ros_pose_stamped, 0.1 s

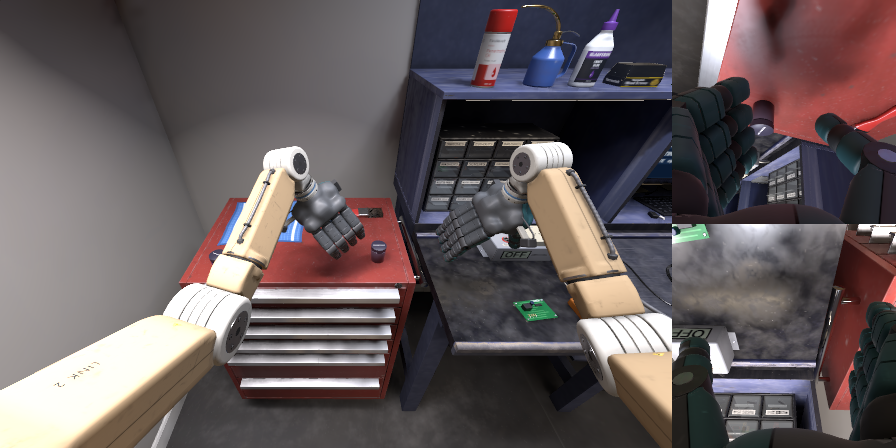R 649 -389 122, 25 0 -97, 0 100 0, 156, tips 0 -96 181, 43 93 184, 14 93 184, -14 93 184, -43 93 184. L 689 -8 117, 22 -42 -88, 87 49 -1, 67, tips 0 48 180, 43 -44 184, 14 -44 184, -14 -44 184, -43 -44 184. Camera 110 -3 594, 79 0 -61, 0 -100 0
right_pose: {position: {x: 0.6488, y: -0.3891, z: 0.1216}, orientation: {x: -0.001, y: 0.992, z: -0.002, w: 0.125}}
right_gripper: {position: 0.1564}
right_thumb: {thumb_x: 0.0000, thumb_y: -0.0959, thumb_z: 0.1806}
right_index: {index_x: 0.0427, index_y: 0.0929, index_z: 0.1836}
right_middle: {middle_x: 0.0142, middle_y: 0.0929, middle_z: 0.1836}
right_ring: {ring_x: -0.0142, ring_y: 0.0929, ring_z: 0.1836}
right_little: {little_x: -0.0427, little_y: 0.0929, little_z: 0.1836}
left_pose: {position: {x: 0.6895, y: -0.0084, z: 0.1173}, orientation: {x: 0.490, y: 0.837, z: -0.129, w: 0.207}}
left_gripper: {position: 0.0667}
left_thumb: {thumb_x: 0.0000, thumb_y: 0.0480, thumb_z: 0.1805}
left_index: {index_x: 0.0427, index_y: -0.0445, index_z: 0.1839}
left_middle: {middle_x: 0.0142, middle_y: -0.0445, middle_z: 0.1839}
left_ring: {ring_x: -0.0142, ring_y: -0.0445, ring_z: 0.1839}
left_little: {little_x: -0.0427, little_y: -0.0445, little_z: 0.1839}

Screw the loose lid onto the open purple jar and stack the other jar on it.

right_pose: {position: {x: 0.6489, y: -0.3890, z: 0.1214}, orientation: {x: -0.001, y: 0.992, z: -0.002, w: 0.125}}
right_thumb: {thumb_x: 0.0000, thumb_y: -0.0958, thumb_z: 0.1806}
right_index: {index_x: 0.0427, index_y: 0.0928, index_z: 0.1837}
right_middle: {middle_x: 0.0142, middle_y: 0.0928, middle_z: 0.1837}
right_ring: {ring_x: -0.0142, ring_y: 0.0928, ring_z: 0.1837}
right_little: {little_x: -0.0427, little_y: 0.0928, little_z: 0.1837}
left_pose: {position: {x: 0.6909, y: -0.0612, z: 0.1146}, orientation: {x: 0.494, y: 0.824, z: -0.142, w: 0.237}}
left_gripper: {position: 0.0678}
left_thumb: {thumb_x: 0.0000, thumb_y: 0.0488, thumb_z: 0.1805}
left_index: {index_x: 0.0427, index_y: -0.0449, index_z: 0.1839}
left_middle: {middle_x: 0.0142, middle_y: -0.0449, middle_z: 0.1839}
left_ring: {ring_x: -0.0142, ring_y: -0.0449, ring_z: 0.1839}
left_little: {little_x: -0.0427, little_y: -0.0449, little_z: 0.1839}
